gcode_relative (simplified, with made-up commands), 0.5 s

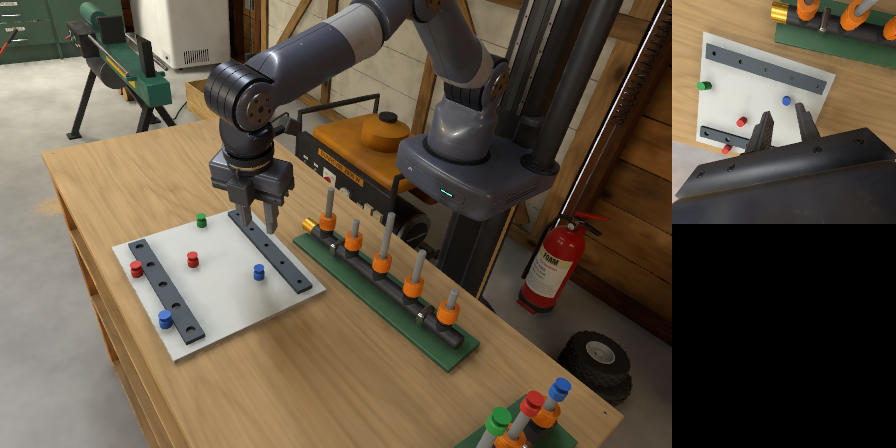R 640 74 131, -16 -10 -98, -55 83 1, 34. Base. Camera 928 588 577, -53 -60 -60, -79 60 10

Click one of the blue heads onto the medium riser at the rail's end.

G91 G1 X42.3 Y1.5 Z-17.0 A-1.2 B2.2 C37.5 S33.5
